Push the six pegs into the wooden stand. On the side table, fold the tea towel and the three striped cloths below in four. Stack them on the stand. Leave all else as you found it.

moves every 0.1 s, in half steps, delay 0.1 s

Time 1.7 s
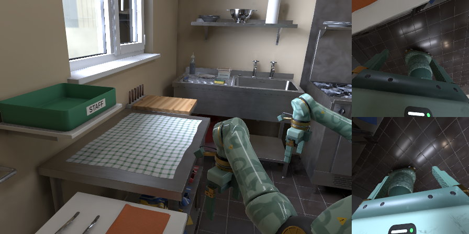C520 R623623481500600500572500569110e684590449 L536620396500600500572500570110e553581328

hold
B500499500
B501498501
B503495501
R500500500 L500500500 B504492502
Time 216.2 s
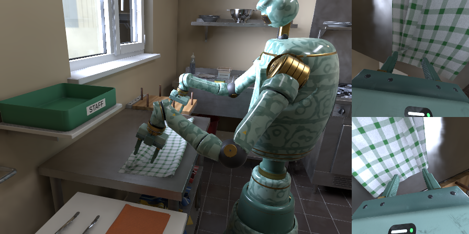C520 R500625614466594508409465523061e589589621 L473626474466594509591535477063e547594427

R538512492 L549514492e535514481
R525524494 L534524494
R511534497 L517534497
R504532498 L507534498
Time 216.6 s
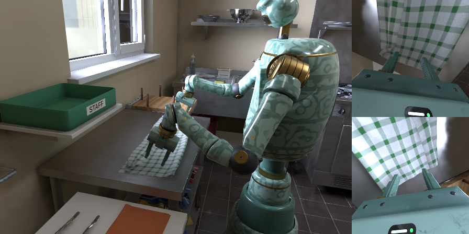C520 R508628613466594508409465523061e596591623 L483629472466594509591535477060e554596423

R501524499 L501524499
L501512499
R503504500
hold
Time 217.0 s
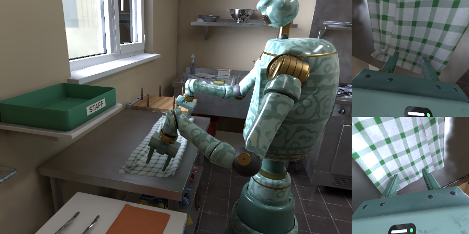C520 R508633612466594508409465523061e597592622 L484634472467594509591534477060e556597423

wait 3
R507504498 L504504498
R515504495e514508497 L510504498
R525504494 L517504497
R531504491 L521504492
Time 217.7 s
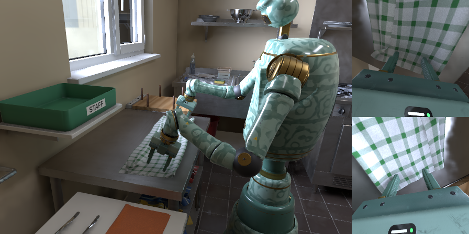C520 R510633612466594508409465523061e599592622 L484634472467594509591534477060e557597422

R534504491 L522504491
R534504491 L522504494
R532504492 L522504494
R534504491 L522504494
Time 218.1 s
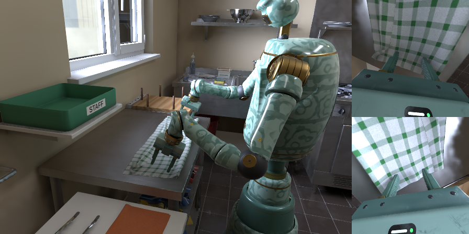C520 R516633610466594508409465523061e604593623 L489634470467594509591534477060e560597419

R534504491 L522504494
R532504489 L522504494
R532504489 L521504492
R534504491 L521504492
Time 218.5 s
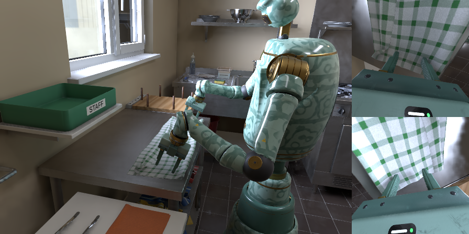C520 R523633608466594508409465523061e610593625 L493633469467594509591534477060e563597416

R534504491 L522504494
R534504491 L524504492
R534504491 L522506494e522502491
R532504489 L522506494e521504492
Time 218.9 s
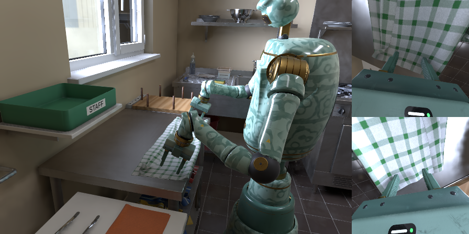C520 R530633606466594508409465523061e616592627 L498633467467594509591534477060e567596413

R528504491 L520506494
R525504491 L517506494
R520504494 L513506495
R515504495e514502497 L511506497
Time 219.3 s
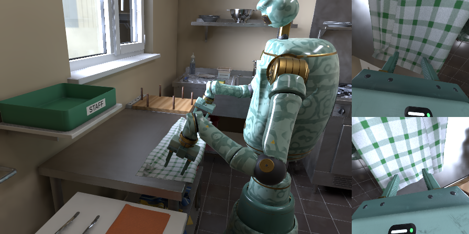C520 R536633604466594508409465523061e621591628 L502633466467594509591534477059e570596411

R510504498
hold
hold
hold
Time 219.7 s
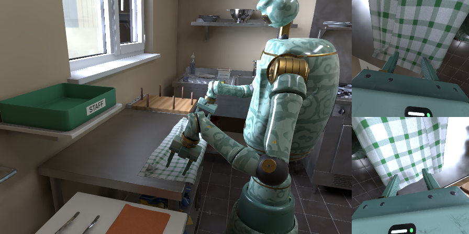C520 R539633604466594508409465523061e623591628 L503633466467594509591534477059e571596410

hold
hold
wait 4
R502494504 L500496492500500503500
R504484510502500504500 L498486482502500507500
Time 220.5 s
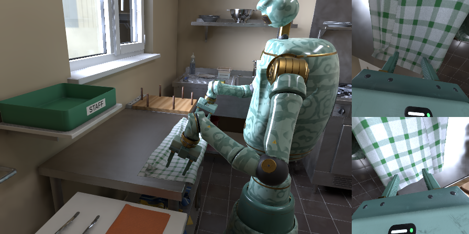C520 R539633604466594508409465523061e623591628 L503633465467594509591534477060e571596410

R512474514503500514500 L504476476505500513500
R523472511505500518500 L512472473505500518500
R534482502506500522500 L529480478506500522500
R544492492505502524500 L542490485506500522500
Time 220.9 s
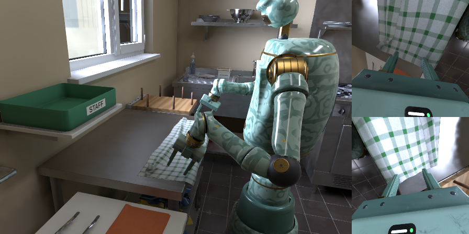C520 R542628606457590511413456522061e629587631 L505629460457590511587545478060e576592404

R549494489506502522500 L548496488506500522500e589484477
R551496488505500521500 L549498489505500521500
R549498489506500522500e579474487 L549498489505500524500
R545498491506500525500 L546498489506500525500
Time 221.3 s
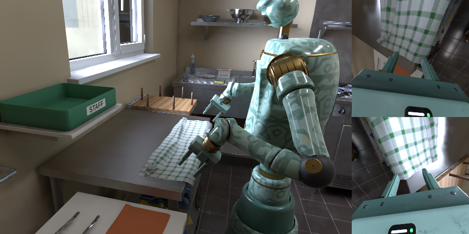C520 R551627604444582514421443521061e645581632 L514628458445582515579557480060e594588398

R535504492506500528500 L537504491508498527500
R525512494508500530500 L524514492508498530500
R517524497509502531500 L514526494506498531500
R513532498509502531500 L511534497506500531500
